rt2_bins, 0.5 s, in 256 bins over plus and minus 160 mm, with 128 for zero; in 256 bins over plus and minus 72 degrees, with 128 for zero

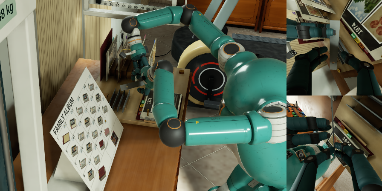R 426 -270 143, -26 59 -76, 30 -70 -65, 0, tips 0 -7 145, 12 7 146, -12 7 146. L 464 -224 146, 29 -70 -66, -25 61 -75, 33, tips 0 26 145, 12 -25 146, -12 -25 147. Base. Camera 691 1389 1104, -13 -84 -53, -99 12 5

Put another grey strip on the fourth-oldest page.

0 128 128 128 128 128 128 255 128 128 128 128 128 128 128 128 128 131 121 121 128 128 128 190 128 126 128 128 129 128 128 130 128 128 128 128
